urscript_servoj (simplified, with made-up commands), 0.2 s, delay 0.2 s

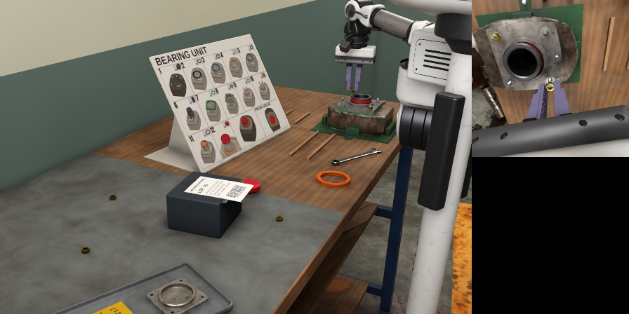R joints 72 99 -83 66 -85 100 -125, 733 -390 964, 0 -1 -100, 86 51 -1, 12. Torso joints 580. Base. Camera -245 845 1360, 72 -58 -38, -63 -78 0
servoj([1.2538, 1.7298, -1.4485, 1.1578, -1.4799, 1.7487, -2.1824])
rq_move(226)
set_torso([0.580])
set_base([0.000, 0.000, 0.0000])

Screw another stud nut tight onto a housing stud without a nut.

servoj([1.2601, 1.7155, -1.4569, 1.1706, -1.4874, 1.7347, -2.1782])
rq_move(232)
set_base([0.000, 0.000, -0.0003])
